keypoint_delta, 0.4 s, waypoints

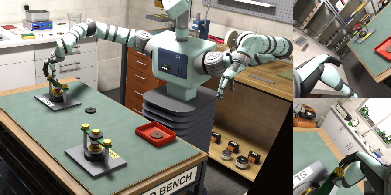R -436 640 1668, -1 100 0, -77 -1 64, 34, tips 13 16 104, 20 63 105, 5 63 105. L 333 486 1224, 0 100 0, 65 0 76, 81, tips 13 10 103, 18 -89 104, 3 -90 105. Camera 767, 3 40 92, 100 -7 0

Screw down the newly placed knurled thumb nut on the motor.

R499500501519499536485500462t500500500i500500500m500500500 L500500501501499499501499499
